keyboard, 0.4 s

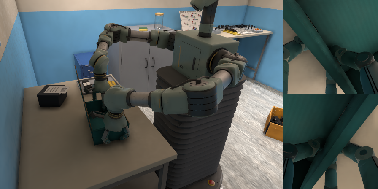R -188 574 862, 2 99 -14, -37 14 92, 4, tips 0 -17 146, 5 4 146, -6 4 146. L -102 580 647, -11 96 25, -37 -27 89, 32, tips 0 7 148, 29 -15 148, -29 -16 147. Base. Camera 602, 1 50 87, 100 -3 0

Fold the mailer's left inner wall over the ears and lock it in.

R> x4 thumb 0 -2 1 index 2 2 1 middle -2 2 1 L> x6 thumb 0 1 1 index 5 3 1 middle -5 2 1
